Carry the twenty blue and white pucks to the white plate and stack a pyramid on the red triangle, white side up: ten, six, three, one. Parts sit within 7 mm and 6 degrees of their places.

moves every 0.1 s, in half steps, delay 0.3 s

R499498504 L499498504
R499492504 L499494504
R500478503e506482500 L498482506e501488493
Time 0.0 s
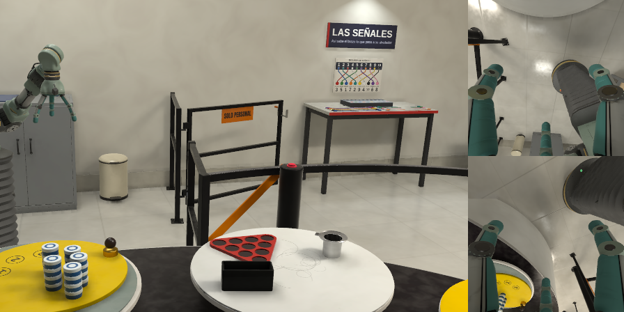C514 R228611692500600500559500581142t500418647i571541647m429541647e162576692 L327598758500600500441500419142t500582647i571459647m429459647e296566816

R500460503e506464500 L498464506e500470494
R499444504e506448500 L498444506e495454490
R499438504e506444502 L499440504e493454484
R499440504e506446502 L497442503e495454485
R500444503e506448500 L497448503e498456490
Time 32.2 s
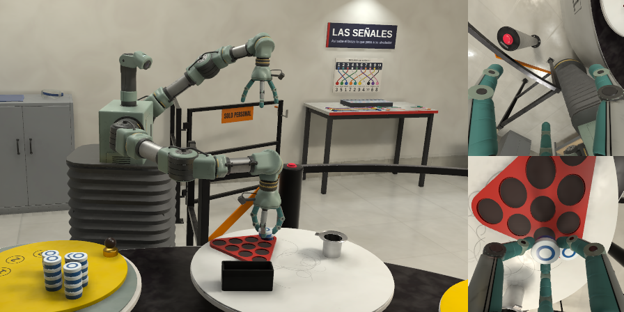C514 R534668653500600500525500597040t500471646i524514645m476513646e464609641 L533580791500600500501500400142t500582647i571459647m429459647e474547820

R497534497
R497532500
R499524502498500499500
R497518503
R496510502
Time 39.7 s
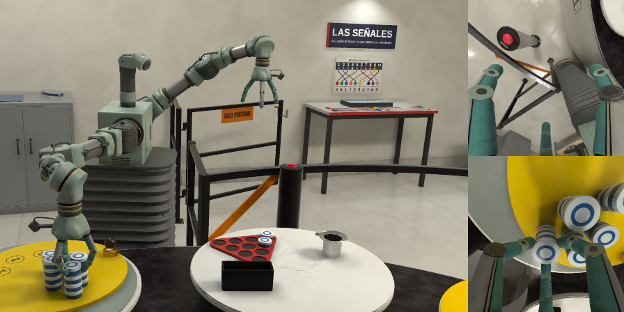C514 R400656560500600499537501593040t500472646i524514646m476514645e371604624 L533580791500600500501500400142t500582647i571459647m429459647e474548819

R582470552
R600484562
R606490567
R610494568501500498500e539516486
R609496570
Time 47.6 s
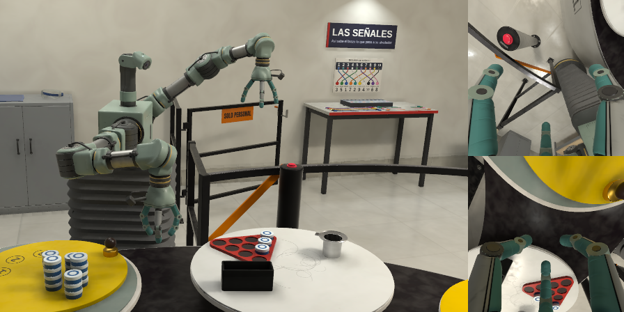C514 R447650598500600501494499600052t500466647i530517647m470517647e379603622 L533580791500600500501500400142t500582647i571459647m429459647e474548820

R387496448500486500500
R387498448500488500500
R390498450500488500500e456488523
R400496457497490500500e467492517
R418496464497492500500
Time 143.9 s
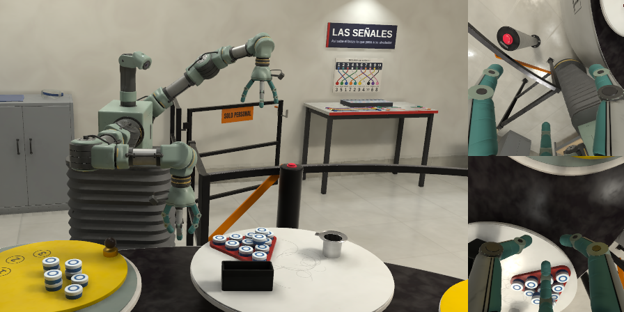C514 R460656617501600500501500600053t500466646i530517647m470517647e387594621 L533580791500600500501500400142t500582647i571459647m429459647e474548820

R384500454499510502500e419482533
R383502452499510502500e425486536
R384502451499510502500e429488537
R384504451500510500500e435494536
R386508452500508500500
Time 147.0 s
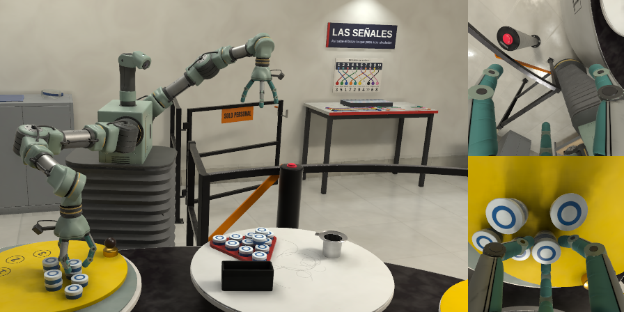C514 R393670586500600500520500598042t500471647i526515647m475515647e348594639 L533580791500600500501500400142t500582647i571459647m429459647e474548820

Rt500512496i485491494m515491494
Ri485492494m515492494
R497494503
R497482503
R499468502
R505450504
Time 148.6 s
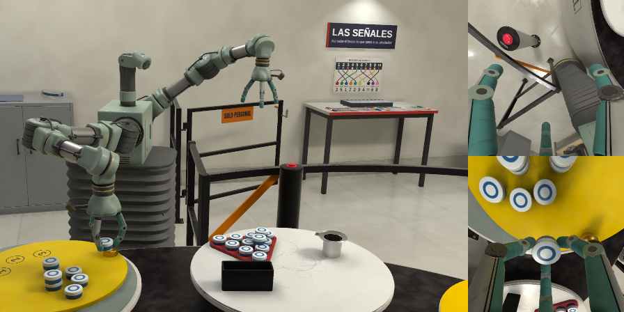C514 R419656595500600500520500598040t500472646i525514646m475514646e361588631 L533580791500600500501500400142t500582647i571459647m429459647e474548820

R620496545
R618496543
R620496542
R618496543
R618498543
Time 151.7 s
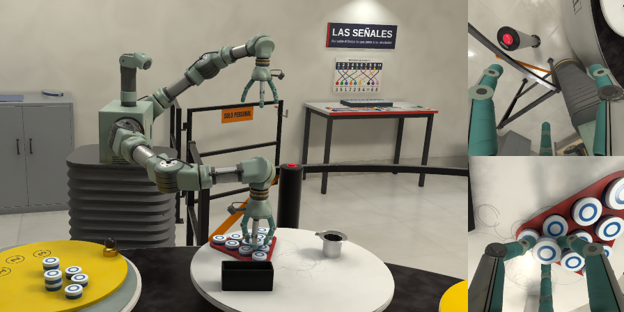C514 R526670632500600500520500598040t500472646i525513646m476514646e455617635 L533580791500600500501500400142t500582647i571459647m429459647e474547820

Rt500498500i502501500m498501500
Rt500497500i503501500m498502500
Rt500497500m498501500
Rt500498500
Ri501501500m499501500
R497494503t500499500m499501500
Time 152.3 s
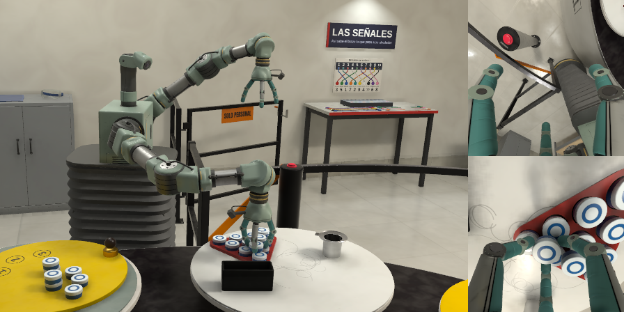C514 R526671632500600500520500598047t500468646i528515647m473516647e455617635 L533580791500600500501500400142t500582647i571459647m429459647e474547820

R497482503
R496466502
R489444498
R474430493
R444432486
R413444478t500498500i501501500m498501500
R387466472502500501500
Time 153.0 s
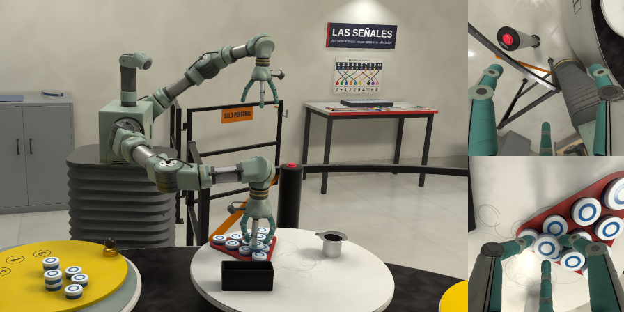C514 R525665632500600500520500598050t500467646i529516647m472517647e453613633 L533580791500600500501500400142t500582647i571459647m429459647e474547820

R377480468t500499500
R374492466
R374496466
R373498467
R373496467
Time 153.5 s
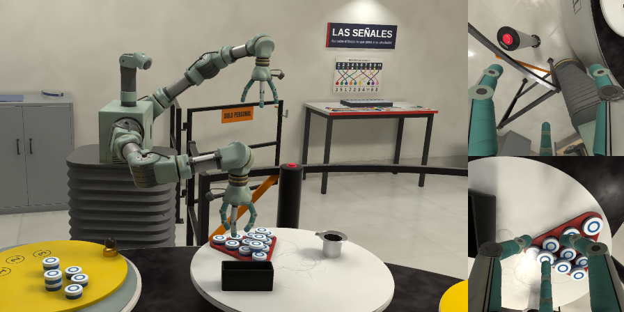C514 R503656625500600500520500598053t500465647i530517647m470518647e430609622 L533580791500600500501500400142t500582647i571459647m429459647e474547820

R373496467
R374496466
R373498467
R374498466
R374498466e387468524
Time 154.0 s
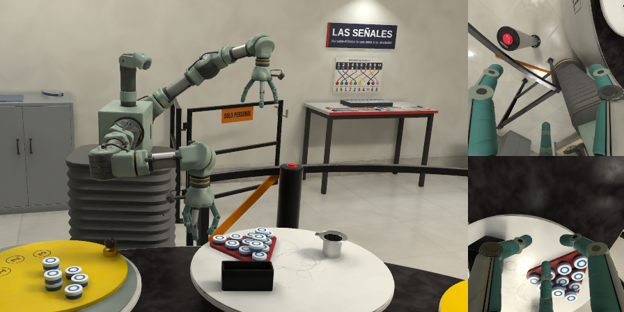C514 R474656617500600500520500598053t500466647i530517647m470518647e400600619 L533580791500600500501500400142t500582647i571459647m429459647e474548820

R374496466e393476529
R373496467e396480535
R373496467e404482539
R374498466
R375500467
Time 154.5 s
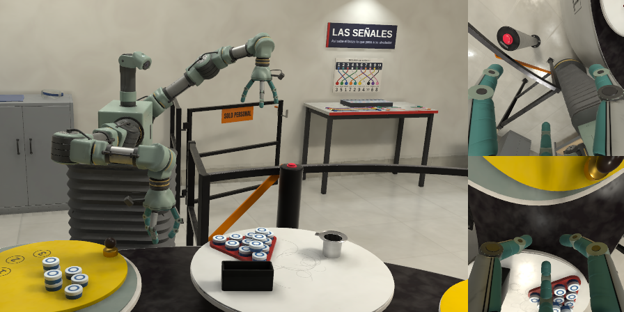C514 R445656609500600500519500598053t500466647i530517647m470518647e373592625 L533580791500600500501500400142t500582647i571459647m429459647e474548820

R374502466
R374502466
R374504466e437494546
R375508467e442504543
R375512467
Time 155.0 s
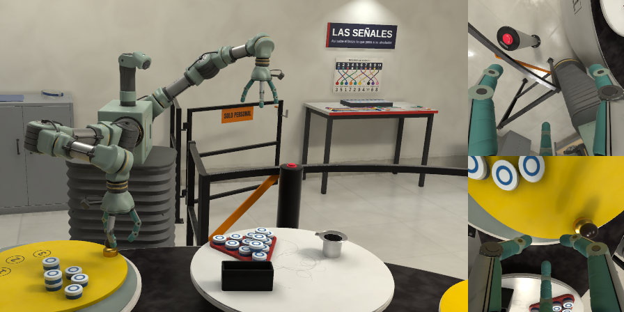C514 R416656600500600500520500598053t500466647i530517647m470518647e353588636 L533580791500600500501500400142t500582647i571459647m429459647e474548820

R380514468
R393514471
R409512477
R435510484
R458506490
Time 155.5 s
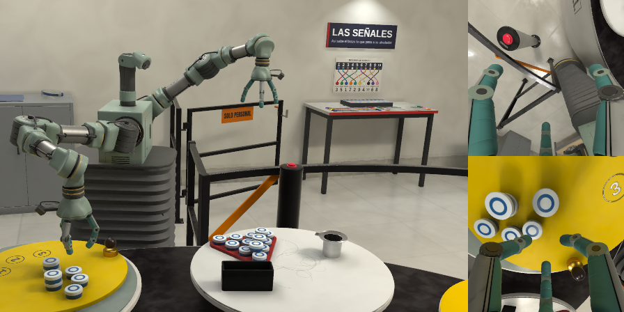C514 R387659592500600501519499598053t500466647i530517647m470518647e341588645 L533580791500600500501500400142t500582647i571459647m429459647e474548820

R480502496
hold
hold
hold
R500512500e501516496
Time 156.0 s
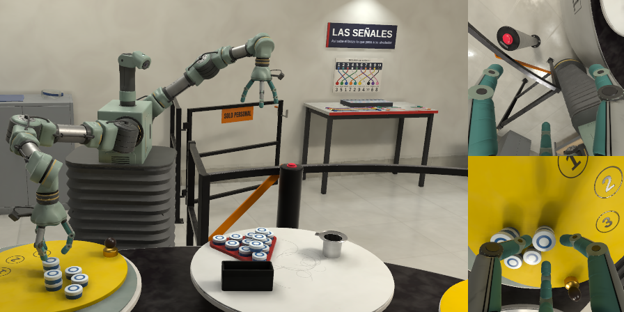C514 R376662589500600500520500598053t500466647i530517647m470518647e339589647 L533580791500600500501500400142t500582647i571459647m429459647e474548820

R500528497e502528491
R500536497
R498532499
R499522502
R497512503
hold
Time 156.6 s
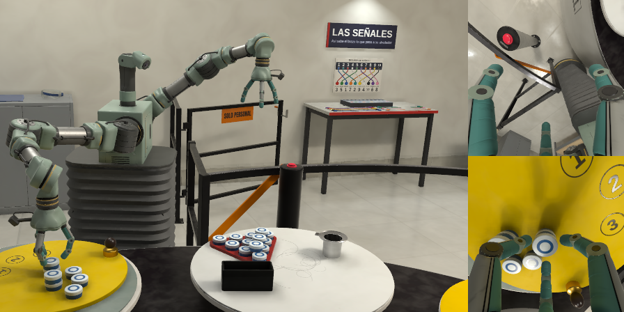C514 R376667588500600500520500598053t500466647i530517647m470518647e339593646 L533580791500600500501500400142t500582647i571459647m429459647e474548820

R497500503
R499498502
Rt500508500i492496500m508495500
Rt500502500i497499499m503498499
Rt500505499i492496498m508495498
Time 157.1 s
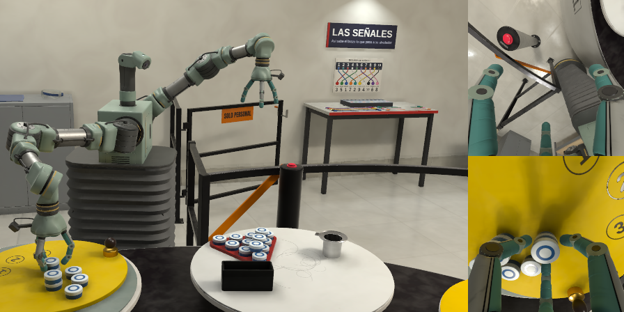C514 R376670588500600500520500598053t500466647i530517647m470518647e339594646 L533580791500600500501500400142t500582647i571459647m429459647e474548820

Rt500505500i495497500m501499500
Rt500505500i499499500m499500500
Rt500503499i496498499m504498499
Rt500506497i491494496m511494496
Rt500509496i486491494m516491494
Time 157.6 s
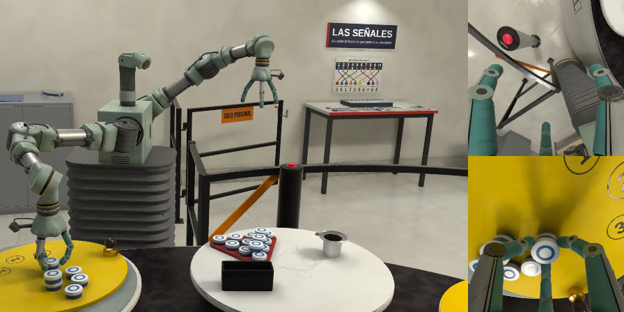C514 R376669588500600500520500598042t500471647i525515647m474515647e339594646 L533580791500600500501500400142t500582647i571459647m429459647e474548820

R499490502m514492494
R499476502m513493495
R508458507498496499500m512493495
R522438514498490499500i487493494
R549434529500484500500
R578444541500478500500e519468490
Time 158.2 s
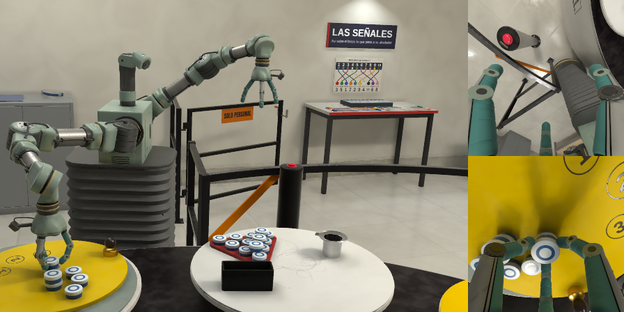C514 R376667588500600500519500598040t500471646i524514646m476514646e339592646 L533580791500600500501500400142t500582647i571459647m429459647e474548820

R600464552500474500500e525486480
R611480555500470500500
R613490555501468498500
R613496555501464498500
R612498557501464498500e558504454
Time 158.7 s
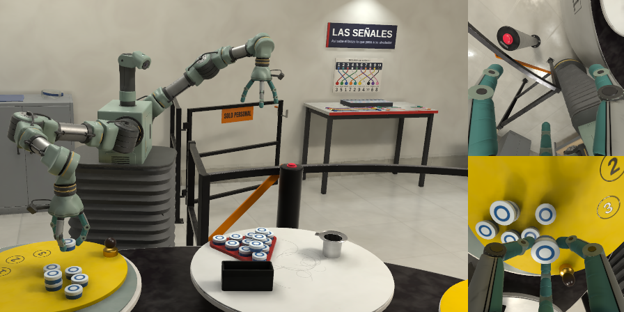C514 R392656596500600499504501600040t500471646i524513646m476514646e343585644 L533580791500600500501500400142t500582647i571459647m429459647e474548820

R614498558500462500500e566506451
R614496558500462500500e573512449
R614496558500460500500
R614496558501458498500
R614498558501458498500
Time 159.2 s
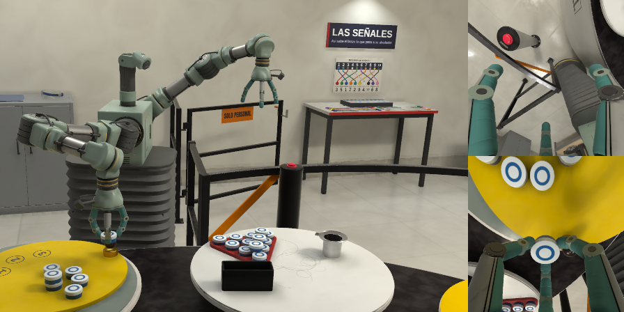C514 R419656609499600500475500597040t500471646i523513646m476514646e356586634 L533580791500600500501500400142t500582647i571459647m429459647e474548820

R613498555501458498500
R614498558501458498500e610532458
R614496558500458500500e615542461
R614496558498460499500
R612496557498460499500
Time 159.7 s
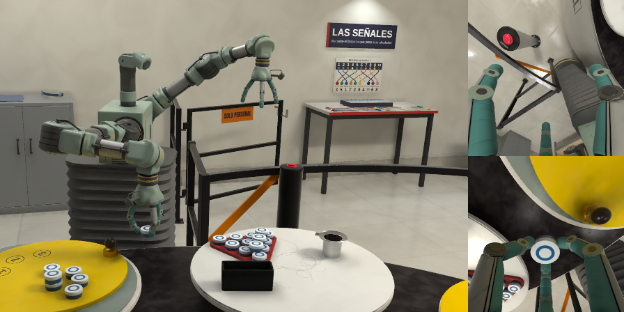C514 R446656621499600500445500583040t500471646i523513646m476514646e379589623 L533580791500600500501500400142t500582647i571459647m429459647e474548820

R612498557501460498500
R612500557501462498500
R614502558500462500500
R614506558498464499500
R614508558498466499500
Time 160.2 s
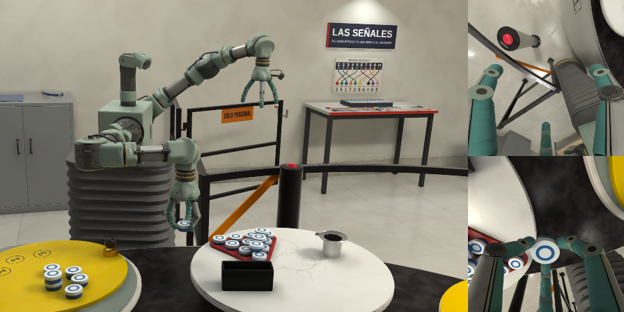C514 R473656634500600500421500561040t500471646i523513646m476514646e407601619 L533580791500600500501500400142t500582647i571459647m429459647e474547820

R612512557498468499500
R611514555500470500500
R602516550500474500500
R588516544498478499500
R565512535500484497500
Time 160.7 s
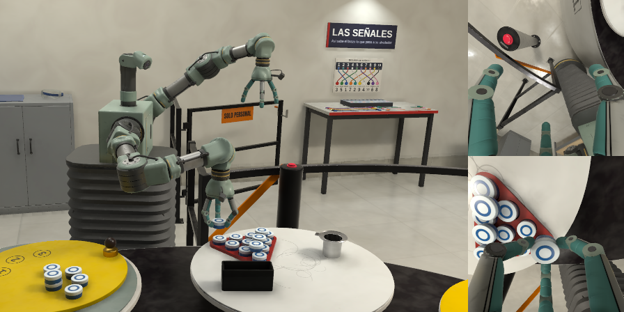C514 R500658647500600500407500536040t500471646i523513646m476514646e438615626 L533580791500600500501500400142t500582647i571459647m429459647e474547820

R543508524500490497500
R522504514
R509500508
Rt500510496i489493495
hold
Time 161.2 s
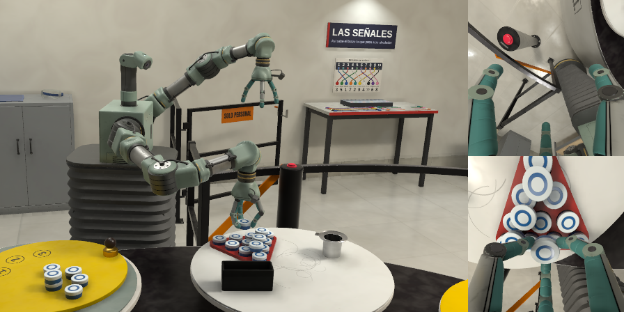C514 R517662655500600500403500523040t500471646i523513646m476514646e452617633 L533580791500600500501500400142t500582647i571459647m429459647e474547820

hold
R496514505
R495532506
R493542505
R496536505
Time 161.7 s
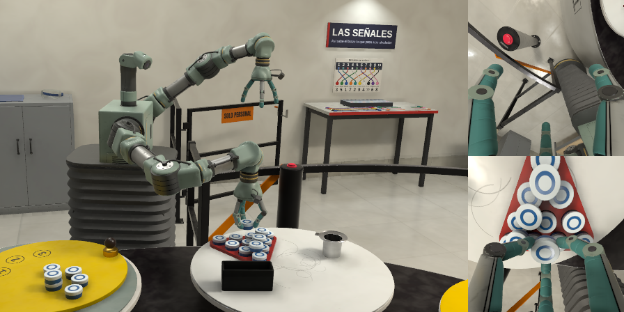C514 R518662656500600500403500523040t500471646i524513646m476514646e452618633 L533580791500600500501500400142t500582647i571459647m429459647e474547820

R497524503
R497514503t500507498i491495497m509495497
Rt500502499i497498499m503498499
Rt500499500i501500500m499500500
Rt500498500i502501500m498501500
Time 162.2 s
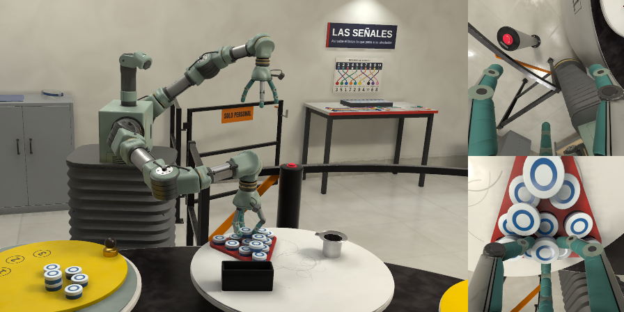C514 R518671656500600500403500523040t500471646i524513646m476514646e451622634 L533580791500600500501500400142t500582647i571459647m429459647e474547820

Rt500498500m498501500
Ri501501500
R497494500
R497482500i502501500m499501500
R497466500i502501500m498501500
R490444497i502501500
R475430489t500499500
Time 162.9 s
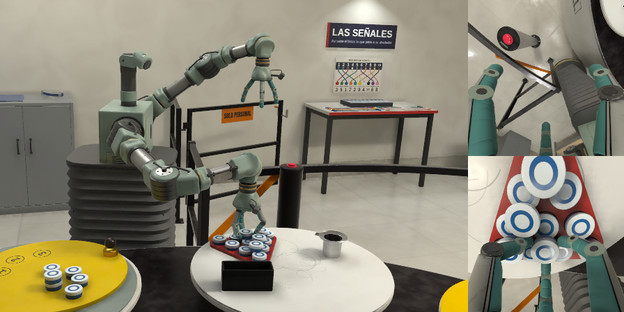C514 R518671656500600500403500523046t500468646i526515646m473515646e451622633 L533580791500600500501500400142t500582647i571459647m429459647e474547820

R447430470
R418446451t500498500i502501500m498501500
R397466436
R390482432
R388490431
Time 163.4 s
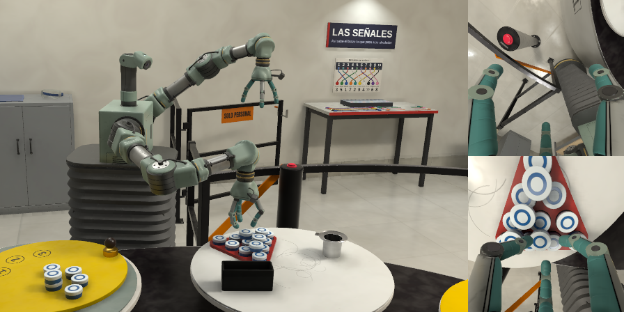C514 R512659652500600500403500523049t500467646i528516646m472516646e444614628 L533580791500600500501500400142t500582647i571459647m429459647e474547820

R388496431
R388496431
R388496431
R388496431
R387496429e385450505
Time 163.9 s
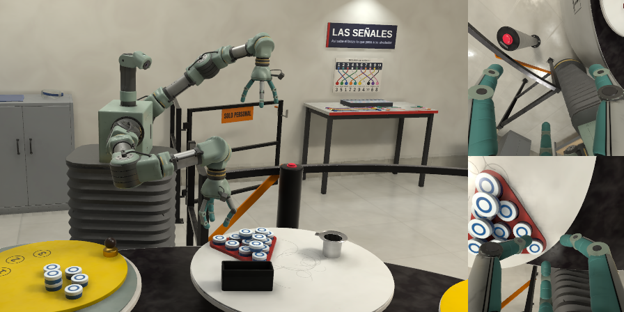C514 R487656636500600500403500523053t500466646i530517646m470517646e415606619 L533580791500600500501500400142t500582647i571459647m429459647e474547820

R387498429e392456513
R388496431
R388498431
R387496429
R387496429
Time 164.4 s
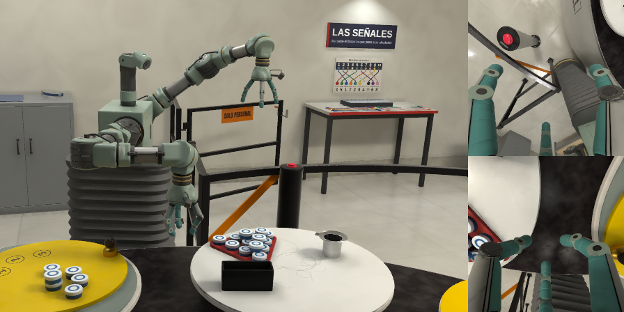C514 R461656619500600500403500523053t500466646i530517646m470517646e387593621 L533580791500600500501500400142t500582647i571459647m429459647e474548820

R387496429e427480530
R388496431e436486529
R390498429e441490529
R388500431e452490525
R388502431e459494523
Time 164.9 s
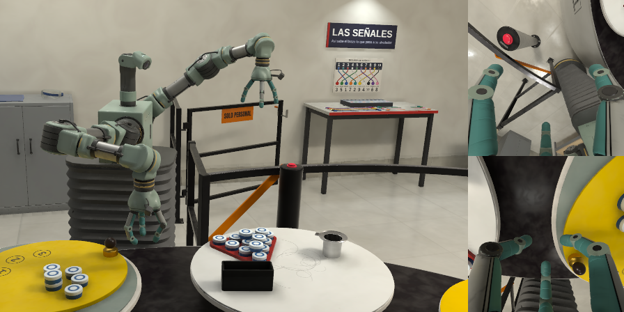C514 R435655602500600500403500523053t500466646i530517646m470517646e368587628 L533580791500600500501500400142t500582647i571459647m429459647e474548820

R388504431e467496520
R388508431e475504513
R390510429e481510510
R393514432
R403514441
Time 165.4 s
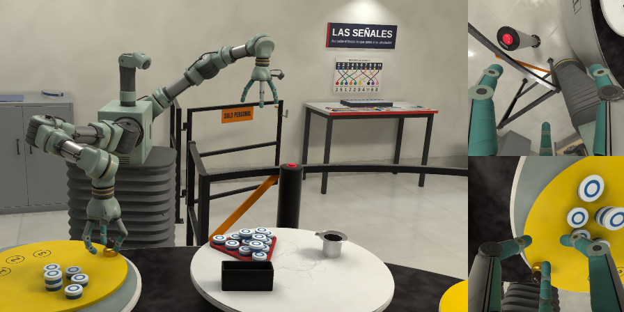C514 R409657586500600501403500523053t500466646i530517646m470517646e358585633 L533580791500600500501500400142t500582647i571459647m429459647e474548820

R418512451
R442508466
R461506477
hold
R491498498
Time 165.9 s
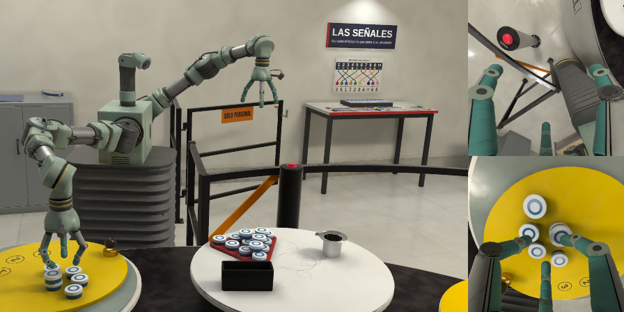C514 R387660571501600501403500523053t500466646i530517646m470517646e357588633 L533580791500600500501500400142t500582647i571459647m429459647e474548820

hold
hold
R499498502
R499500502
R499514502
R497530503
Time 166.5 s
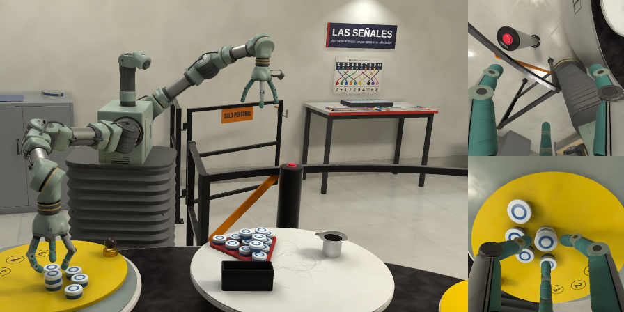C514 R384661569500600500403500523053t500466646i530517646m470517646e357589633 L533580791500600500501500400142t500582647i571459647m429459647e474548820

R497538503
R499534502
R499522502497500500500
R497512503
R497504503
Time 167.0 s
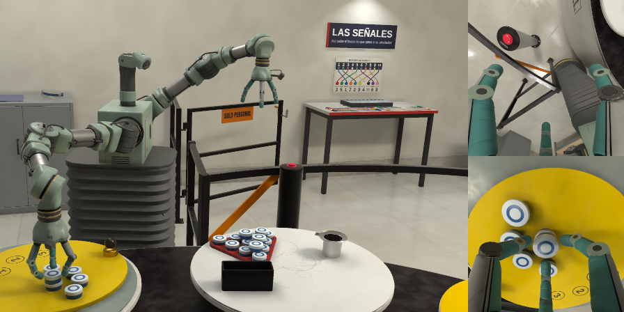C514 R384668569500600500403500523053t500466646i530517646m470517646e357592632 L533580791500600500501500400142t500582647i571459647m429459647e474548820

hold
hold
Rt500503500i497499500m503498500
Rt500511500i490495500m510494500
Rt500508500i493496500m507496500
Rt500503500i495497499m505498499
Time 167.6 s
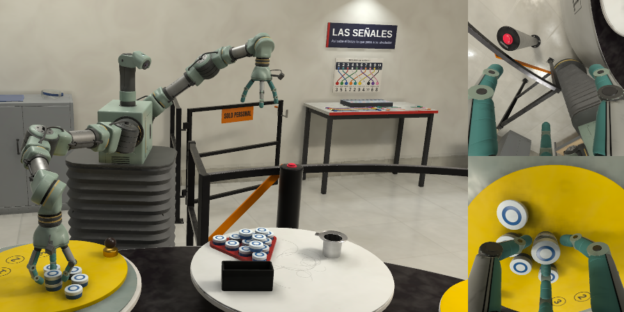C514 R384670569500600499403500523053t500466646i530517646m470517646e357593632 L533580791500600500501500400142t500582647i571459647m429459647e474548820

Rt500505497i491495496m509495496
Rt500509496i486492494m514492494
R497494503i487493494m513492494
R497482503i488493495e501500498
R502466504m512493495
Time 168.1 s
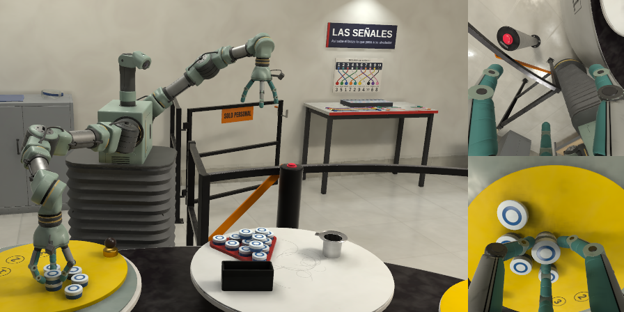C514 R384670569500600499403500523041t500471646i525514646m475514646e357593632 L533580791500600500501500400142t500582647i571459647m429459647e474548820

R516446512
R536434523500498500500
R567438542
R589454556e511472499
R606474564e516486493
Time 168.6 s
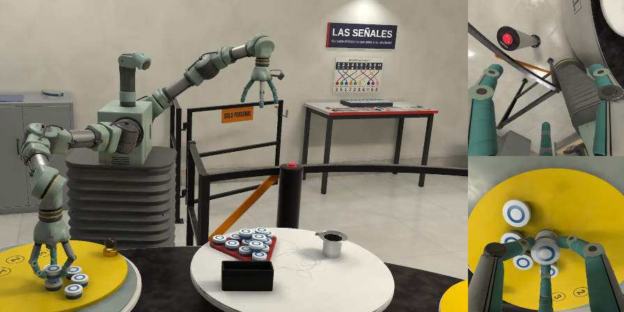C514 R386663570500600499403500523040t500472646i524514646m475514646e356589634 L533580791500600500501500400142t500582647i571459647m429459647e474548820

R613488565e526496485
R614494566501498498500e534504479
R613496565
R611498567
R611498567
